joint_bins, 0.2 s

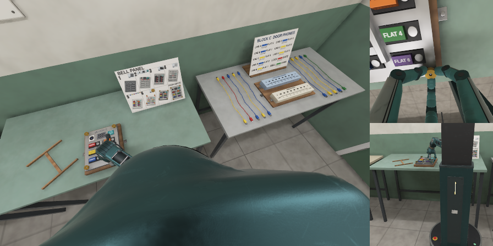R joints -42 13 85 9 -59 166, 394 307 907, -1 -1 -100, -59 -81 1, 16, tips 0 -19 151, 14 8 151, -13 7 151. Torso joints 831. Base. Head -17 62. Camera 91 -20 1707, 45 -14 -88, -30 -96 0

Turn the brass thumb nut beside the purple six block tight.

128 127 130 128 127 128 28 128 109 138 147 141 142 109 142 142 128 128 128 128 128 128
